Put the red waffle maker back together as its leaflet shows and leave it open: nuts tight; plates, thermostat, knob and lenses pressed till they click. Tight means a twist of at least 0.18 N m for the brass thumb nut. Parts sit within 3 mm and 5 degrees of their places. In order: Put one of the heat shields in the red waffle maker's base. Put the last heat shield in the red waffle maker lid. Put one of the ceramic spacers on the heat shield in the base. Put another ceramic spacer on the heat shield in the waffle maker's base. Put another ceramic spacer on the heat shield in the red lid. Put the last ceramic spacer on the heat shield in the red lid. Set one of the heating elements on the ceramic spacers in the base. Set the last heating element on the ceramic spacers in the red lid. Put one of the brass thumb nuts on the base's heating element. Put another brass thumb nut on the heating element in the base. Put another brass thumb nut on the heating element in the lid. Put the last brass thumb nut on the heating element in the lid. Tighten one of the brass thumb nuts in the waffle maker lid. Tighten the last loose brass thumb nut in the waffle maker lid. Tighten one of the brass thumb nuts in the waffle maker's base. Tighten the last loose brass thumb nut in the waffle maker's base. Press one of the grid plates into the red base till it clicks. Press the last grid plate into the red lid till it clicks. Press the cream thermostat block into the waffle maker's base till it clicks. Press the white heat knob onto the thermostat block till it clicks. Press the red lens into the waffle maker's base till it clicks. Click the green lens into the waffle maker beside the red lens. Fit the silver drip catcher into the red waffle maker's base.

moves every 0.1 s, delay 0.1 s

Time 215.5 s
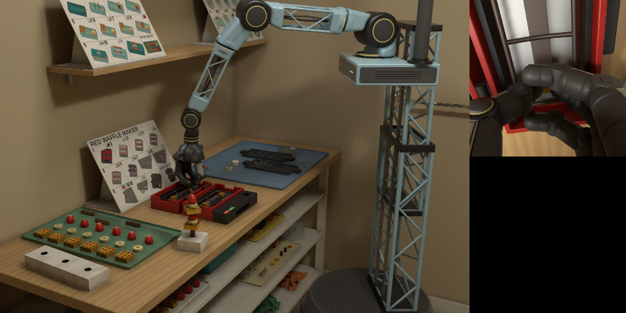C517 R452693779497600504434495575008t500482676i530484651m500513677r470484652e516527772

R499505500501553501500
R499504500501553501500
R499504500501553500500
R499505500501553500500
R499505500500553500500
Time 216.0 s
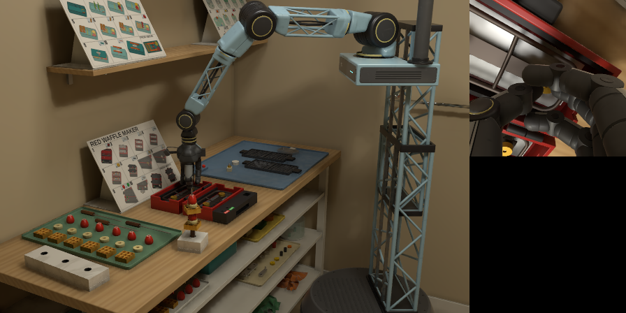C517 R452693779502600506521494598009t500482676i530484651m500514677r470484652e519533759

R499505500500553501500
R499505500501553501500
R499505500501552500500
R500505500500551500500
R500505501500551500500
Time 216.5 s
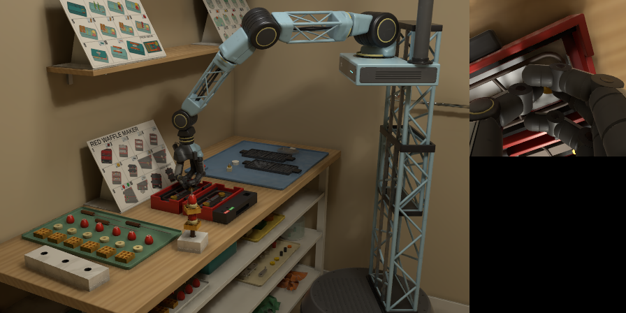C517 R452693779506600503590494543009t500483675i530484651m500515677r470484652e521539753

R500504500500547500500m500498500
R500498500500531500500
R501492500
R500491500
hold
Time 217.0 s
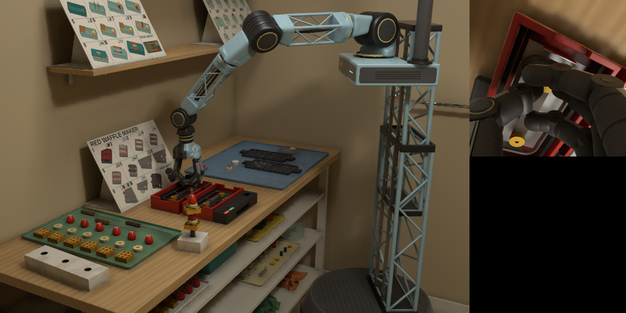C517 R452691779506600499599493490008t500483676i530484651m500514677r470484652e522538751

hold
hold
R501500500500488500500
R501500501500474500500
R501500501500461500500
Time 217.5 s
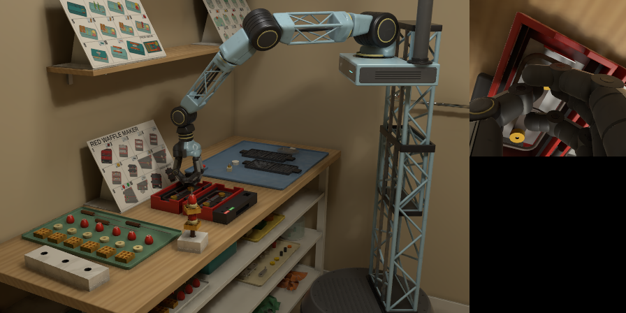C517 R452691779506600500600494501008t500483676i530484651m500514677r470484652e522537752

R500500500500453500500
R500500500500449500500
R500499500500448500500
R500499500500448500500
R500499500500448500500
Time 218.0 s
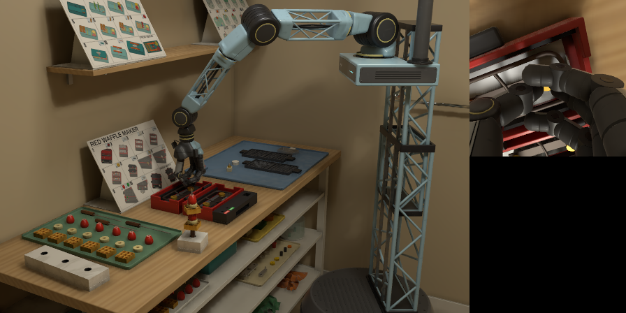C517 R452691779504600505565494576008t500483676i530484651m500514677r470484652e520532757

R501500501500448500500
R501500500500448500500
R501500501500448500500
R500500500499448500500
R500499501499449500500
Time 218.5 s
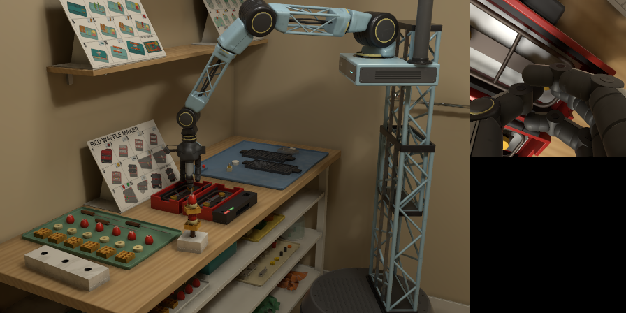C517 R452691779498600506478493597008t500483676i530484651m500514677r470484652e517526767

R500500501500449500500
R500500501500448500500
R501500500500448499500
R500499501499448499500
R500500501499448500500
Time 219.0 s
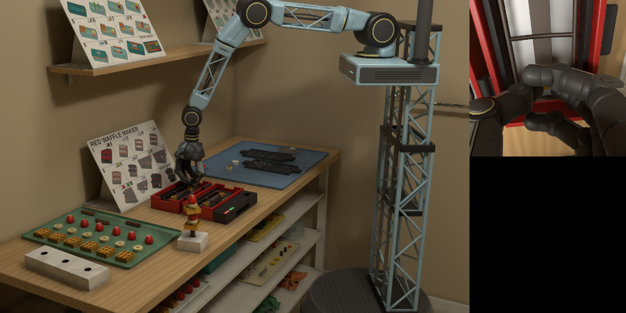C517 R452690779495600503409494541008t500483676i530484651m500514677r470484652e514522781

R500500501499449500500
R501500500499449500500
R500500501500448500500
R500500502500448499500
R500500501499448499500
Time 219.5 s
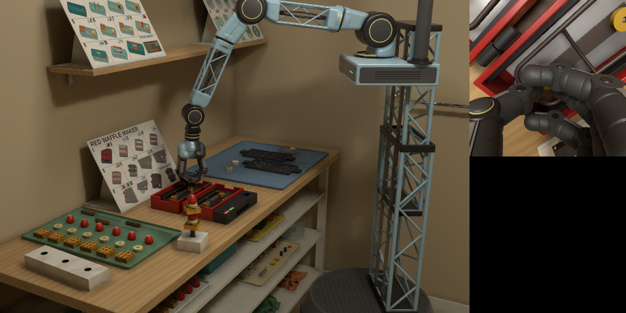C517 R452690780494600498413494452008t500483676i530484651m500514677r470484652e512523799

R500500500499449500500
R500500500499449500500
R500499500499448500500
R499500501499449500500
R500501501500450500500
